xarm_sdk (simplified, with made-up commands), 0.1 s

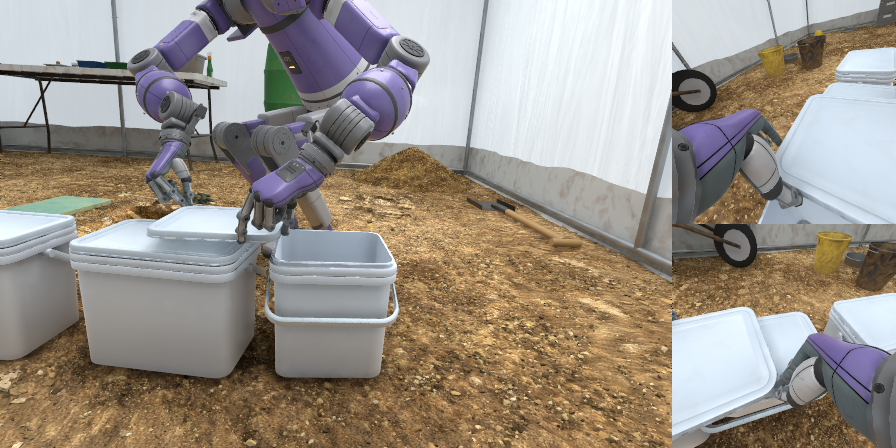R 476 181 275, -30 39 -87, 95 13 -27, 0, tips 14 38 124, 18 49 125, 7 44 69, -10 41 61. L 455 451 277, 2 -34 -94, -100 -4 0, 50, tips 13 -2 124, 14 -88 126, 7 -45 63, -10 -43 56. Camera 824 1019 469, -66 -70 -25, -74 68 5
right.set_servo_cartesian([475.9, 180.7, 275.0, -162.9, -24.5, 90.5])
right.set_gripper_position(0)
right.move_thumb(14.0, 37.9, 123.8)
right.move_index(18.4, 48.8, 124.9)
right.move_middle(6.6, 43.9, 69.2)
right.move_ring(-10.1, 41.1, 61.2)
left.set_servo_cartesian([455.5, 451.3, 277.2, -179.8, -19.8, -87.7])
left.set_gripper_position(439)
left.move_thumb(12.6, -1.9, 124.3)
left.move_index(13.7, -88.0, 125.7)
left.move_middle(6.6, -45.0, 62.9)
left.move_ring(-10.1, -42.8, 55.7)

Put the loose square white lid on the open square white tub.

right.set_servo_cartesian([438.0, 218.6, 276.1, -163.0, -25.1, 91.7])
right.move_thumb(13.9, 42.7, 123.0)
right.move_index(18.2, 51.4, 124.7)
right.move_middle(5.5, 43.9, 69.2)
right.move_ring(-10.1, 40.5, 61.6)
left.set_servo_cartesian([414.9, 480.5, 275.2, -180.0, -20.2, -87.1])
left.set_gripper_position(304)
left.move_thumb(16.7, -11.2, 125.0)
left.move_index(15.9, -78.9, 126.0)
left.move_middle(6.6, -44.5, 63.2)
left.move_ring(-10.1, -42.3, 56.2)
